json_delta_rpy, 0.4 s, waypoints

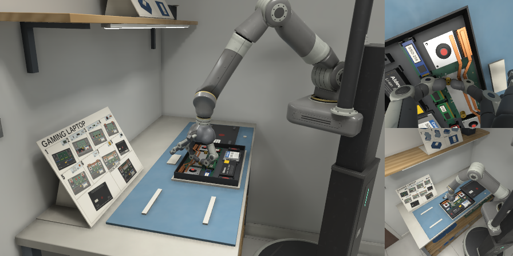R 388 421 44, 6 1 -100, 99 10 6, 7, tips 0 -18 158, 30 126 155, 0 13 160, -30 126 155. Base. Camera -390 1316 593, 64 -70 -32, -73 -68 2

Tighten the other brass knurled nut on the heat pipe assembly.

{"arm": {"position": {"x": 0.1, "y": -2.1, "z": -1.2}, "rotation": {"roll": -0.2, "pitch": 0.0, "yaw": -51.1}, "grip": 0.00, "thumb": {"thumb_x": 0.0, "thumb_y": 4.3, "thumb_z": -2.4}, "index": {"index_x": 0.0, "index_y": 0.3, "index_z": -0.3}, "middle": {"middle_x": 0.0, "middle_y": -6.6, "middle_z": -3.2}, "ring": {"ring_x": 0.0, "ring_y": 0.3, "ring_z": -0.3}}}
